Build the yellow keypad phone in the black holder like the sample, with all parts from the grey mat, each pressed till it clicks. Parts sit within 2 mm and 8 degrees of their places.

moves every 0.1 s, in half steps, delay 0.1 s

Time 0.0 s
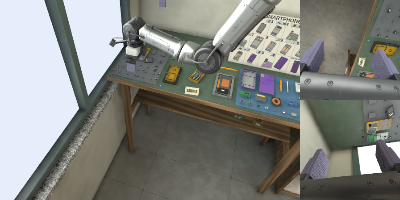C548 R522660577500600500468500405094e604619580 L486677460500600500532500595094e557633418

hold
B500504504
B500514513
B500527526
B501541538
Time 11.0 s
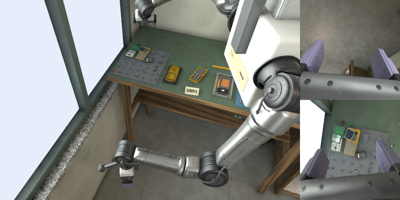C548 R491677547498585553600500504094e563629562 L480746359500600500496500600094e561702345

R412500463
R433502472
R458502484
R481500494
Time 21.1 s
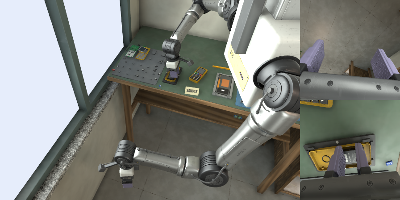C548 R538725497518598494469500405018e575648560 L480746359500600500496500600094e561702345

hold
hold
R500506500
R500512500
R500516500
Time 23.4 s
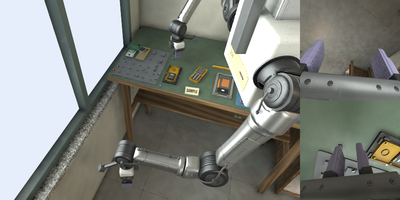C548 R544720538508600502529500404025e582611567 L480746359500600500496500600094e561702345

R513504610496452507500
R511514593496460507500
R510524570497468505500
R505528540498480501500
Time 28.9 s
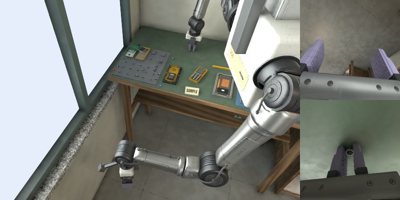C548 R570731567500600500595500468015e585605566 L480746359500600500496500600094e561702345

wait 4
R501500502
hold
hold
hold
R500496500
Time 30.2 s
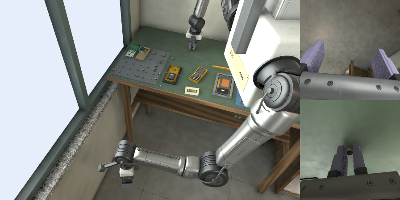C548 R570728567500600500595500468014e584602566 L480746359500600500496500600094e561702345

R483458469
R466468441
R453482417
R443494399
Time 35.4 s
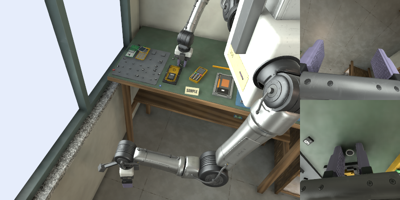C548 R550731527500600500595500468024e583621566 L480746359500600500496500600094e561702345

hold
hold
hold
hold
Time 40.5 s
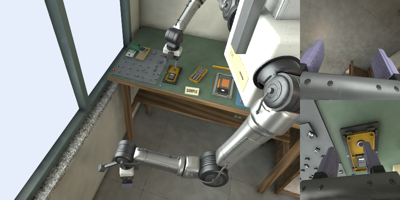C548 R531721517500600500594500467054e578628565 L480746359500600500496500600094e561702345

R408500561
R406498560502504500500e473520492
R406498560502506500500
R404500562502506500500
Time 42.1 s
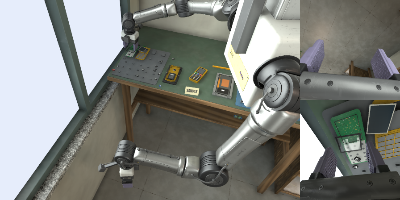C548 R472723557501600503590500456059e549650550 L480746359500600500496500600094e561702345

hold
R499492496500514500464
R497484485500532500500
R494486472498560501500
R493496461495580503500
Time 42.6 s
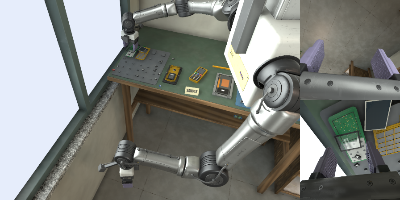C548 R472721556502600503585500447059e549650550 L480746359500600500496500600094e561702345

R493504459495582503500e495506495
R494506464498570501500
R495506478500546502500
R498508489500524502500
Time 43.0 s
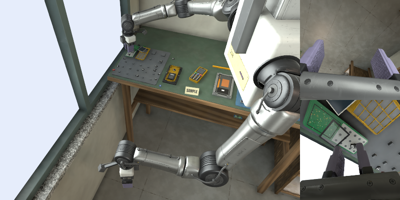C548 R470721548501600500545500411023e548651549 L480746359500600500496500600094e561702345

hold
R500504500
R498500500
hold
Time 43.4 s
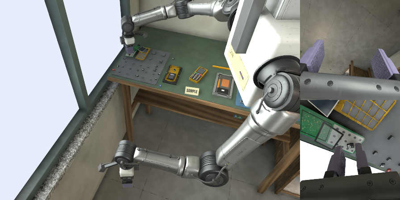C548 R470722547500600500535500406023e548652549 L480746359500600500496500600094e561702345

hold
hold
R500510500
R499520498500498500500
R500524498
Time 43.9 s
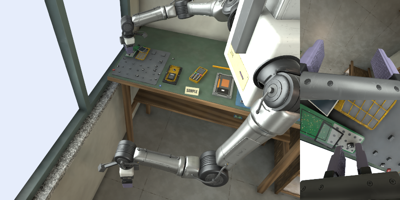C548 R470723547500600500535500406023e548652548 L480746359500600500496500600094e561702345

R500518500
R500512502
R500508500
hold
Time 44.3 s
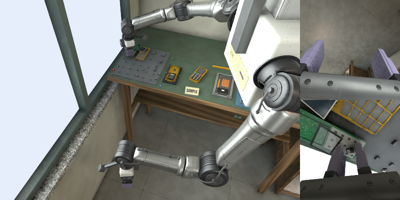C548 R470727546500600500536500407023e547654547 L480746359500600500496500600094e561702345

hold
R500500500500500500487
hold
hold
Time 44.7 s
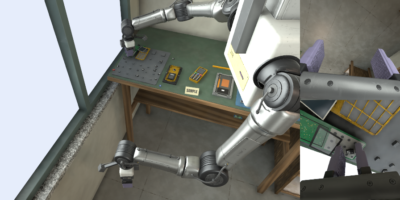C548 R470728546500600500536500407023e547654547 L480746359500600500496500600094e561702345

hold
hold
hold
hold
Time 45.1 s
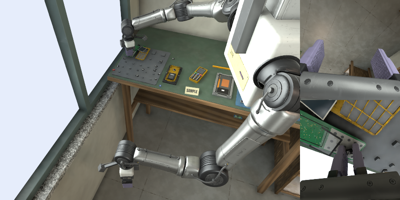C548 R470728546500600500536500407014e547654547 L480746359500600500496500600094e561702345

hold
R500482500
R502466500
R516462504
R535472508
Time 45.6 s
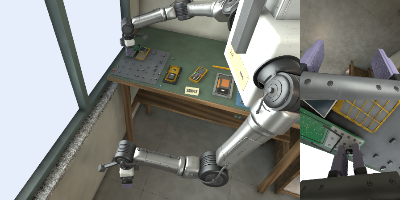C548 R470724546500600500536500407014e548653548 L480746359500600500496500600094e561702345

R570486516498500500500
R597496523
R617500527
R621502526498500500500
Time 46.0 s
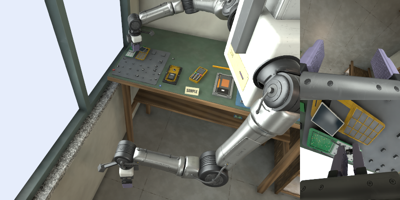C548 R483720549499600500536500407014e560646556 L480746359500600500496500600094e561702345

R610508523
R588516518498500501500
R555520511
R527520506498500500500
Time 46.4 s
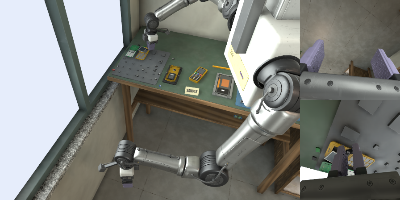C548 R505722553499600499536500407014e574633564 L480746359500600500496500600094e561702345

R508512502
hold
R500500500
hold
R500502500
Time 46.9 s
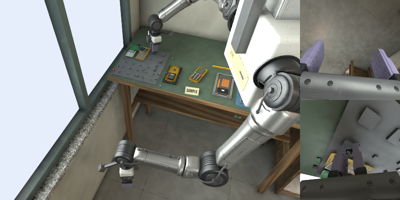C548 R509725554499600498536499407014e576632564 L480746359500600500496500600094e561702345

R500508500
R500512500
R500514500
R500512500
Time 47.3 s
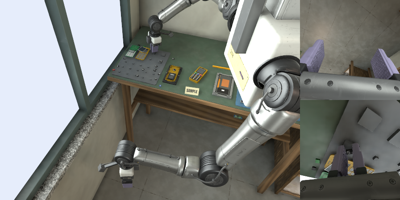C548 R509726554499600498536499407014e575633564 L480746359500600500496500600094e561702345

R500508500
R500504500500500500515
R500502500500500500503
R500500500
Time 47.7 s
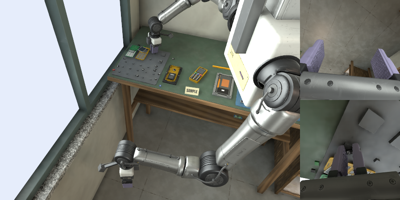C548 R509728554499600498536499407014e575634564 L480746359500600500496500600094e561702345

hold
hold
hold
hold
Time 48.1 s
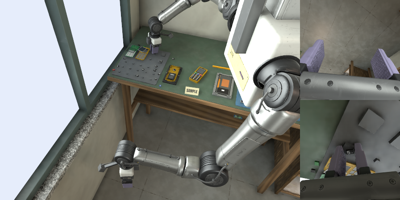C548 R509728554499600498536499407017e575634564 L480746359500600500496500600094e561702345

hold
hold
R500482500
R498466500500502500540
R484466498502508500540
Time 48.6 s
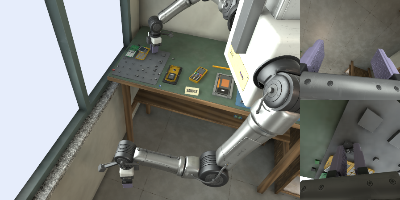C548 R509725554499600498536499407017e575633564 L480746359500600500496500600094e561702345

R464478496500518500540
R431490488500536500540
R401496483500550498536e441566470
R382500479502560499500e420576457
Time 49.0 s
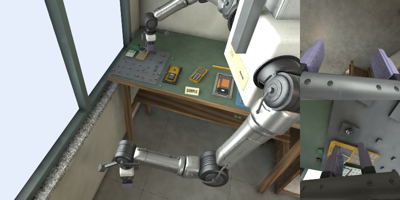C548 R499721553499600499518499402036e573635563 L480746359500600500496500600094e561702345

R377500480502562499500
R393506481502556499500
R413512484502544500500 L500500500
R447516490502528500500
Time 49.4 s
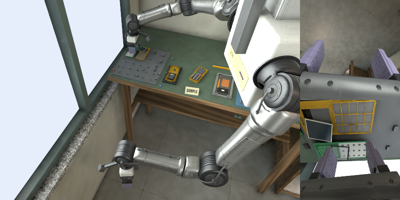C548 R475722549500600500477500403059e555650553 L480746359500600500496500600094e561702345

R474516496502514500500
R493512503
R500506502
hold
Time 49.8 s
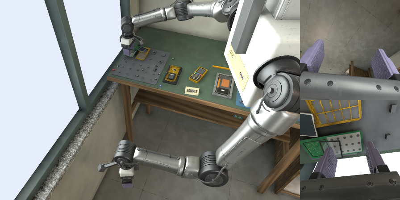C548 R470725548500600501468501405059e548654547 L480746359500600500496500600094e561702345

hold
R500506500
R502514500
R502516500
R500514500
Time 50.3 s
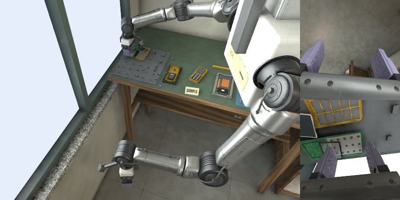C548 R470726548500600501468501405059e548655547 L480746359500600500496500600094e561702345

R498512500
R498512500
R500512500
R502514500
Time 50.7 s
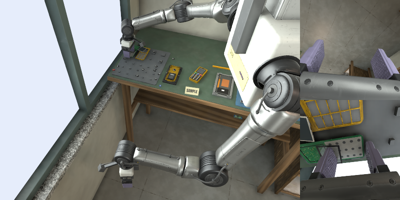C548 R470728548500600501468501405058e547656546 L480746359500600500496500600094e561702345

R502516500
hold
hold
R500516500498500500488
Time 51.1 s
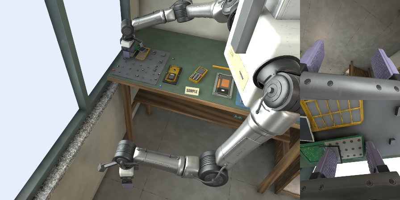C548 R470729548501600502468502405058e547656546 L480746359500600500496500600094e561702345

R500516502500500500500
hold
hold
hold
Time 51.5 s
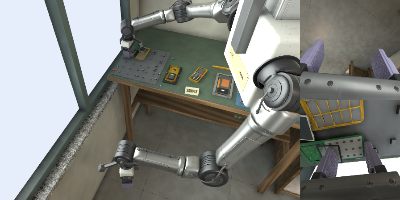C548 R470729549501600503468503405049e547656545 L480746359500600500496500600094e561702345

hold
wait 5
R504516499500498500496
R504516499500498500506
hold
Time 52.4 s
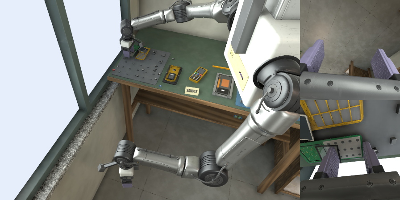C548 R469729549501600503467503406049e546656545 L480746359500600500496500600094e561702345

R504514499498500501500
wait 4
R504512499498500501515
R504510499498498501503
R504506499
R504502499498500500500
R504496501
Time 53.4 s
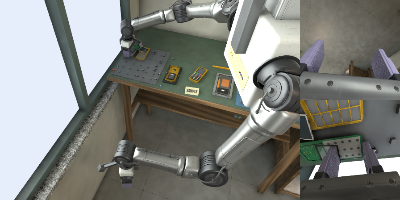C548 R469728548501600503468503405049e547656546 L480746359500600500496500600094e561702345

R504490501498498500510
R502480500498490501500
R500472500500476502500
R500478500500454500500
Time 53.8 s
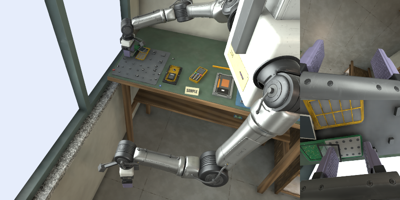C548 R470726548501600502471502404055e548655547 L480746359500600500496500600094e561702345

R502488499498434500500
R502496499498420500500
R502500499500412500500
R503502497498408500500e501490504
